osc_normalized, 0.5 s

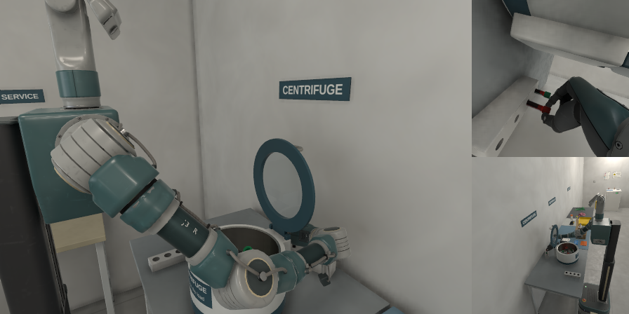R 655 -43 99, 71 52 -47, -59 81 -1, 4, tips 16 32 124, 17 58 126, 7 45 63, -10 42 56, -22 42 51. Base. Camera 59 -653 605, 46 85 -25, 87 -48 -3

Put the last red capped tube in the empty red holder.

[-0.021, -0.207, 0.321, 0.000, 0.000, 0.000, 1.00, 0.000, 0.000, 0.000, 0.000, 0.000, 0.000, 0.000, 0.000, 0.000, 0.000, 0.000, 0.000, 0.000, 0.000, 0.000, 0.000, 0.000, 0.000]
